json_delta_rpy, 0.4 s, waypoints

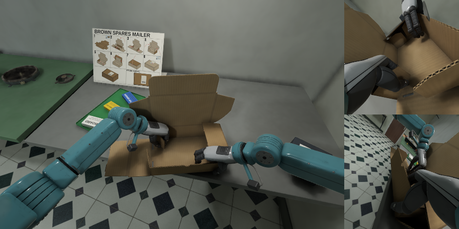R 434 -127 827, 6 13 -99, 45 88 14, 47, tips 16 17 124, 20 78 124, 5 80 125. L 543 46 818, 5 -3 -100, -39 92 -5, 0, tips 19 -40 124, 22 -55 125, 5 -50 123. Base. Head 0 45. Camera 143 0 1379, 71 0 -70, 0 -100 0

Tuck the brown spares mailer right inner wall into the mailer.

{"right": {"position": {"x": 1.3, "y": -0.4, "z": -1.4}, "rotation": {"roll": 0.0, "pitch": 0.2, "yaw": 0.0}, "grip": 1.00, "thumb": {"thumb_x": -4.5, "thumb_y": -40.4, "thumb_z": -6.2}, "index": {"index_x": 0.5, "index_y": 23.6, "index_z": 1.3}, "middle": {"middle_x": 0.0, "middle_y": 30.4, "middle_z": -1.9}}, "left": {"position": {"x": -0.2, "y": 1.9, "z": -13.0}, "rotation": {"roll": 0.4, "pitch": 0.2, "yaw": -0.1}, "thumb": {"thumb_x": -1.9, "thumb_y": -10.0, "thumb_z": -3.3}, "index": {"index_x": -1.5, "index_y": 8.7, "index_z": -3.9}, "middle": {"middle_x": -0.6, "middle_y": 0.7, "middle_z": -0.2}}, "base": {"forward": 0.0, "left": 0.1, "turn_left": 0.0}, "head": {"pan": 0.1, "tilt": 0.0}}
